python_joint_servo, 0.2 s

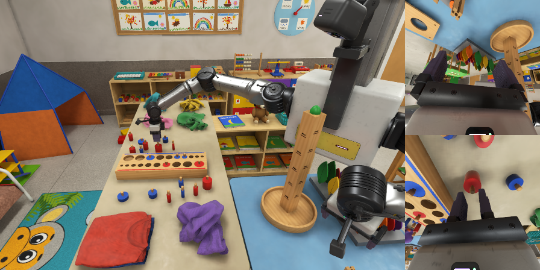R joints 55 94 -86 69 105 -63 16, 283 -777 98, 0 0 -100, -70 -71 0, 26. L joints 92 41 -87 117 116 -102 -111, 381 162 287, -40 7 -91, -18 -98 0, 94. Torso joints 296. Base. Camera 885 141 754, -63 -59 -51, -69 73 0
right.servo_j([0.961, 1.649, -1.503, 1.208, 1.825, -1.091, 0.276])
right.gripper.move(0.026)
left.servo_j([1.606, 0.720, -1.521, 2.047, 2.017, -1.782, -1.939])
left.gripper.move(0.094)
torso.move(0.296)
base.move(0.000, 0.000, 0.000)

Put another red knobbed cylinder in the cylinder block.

right.servo_j([0.958, 1.647, -1.506, 1.207, 1.825, -1.085, 0.278])
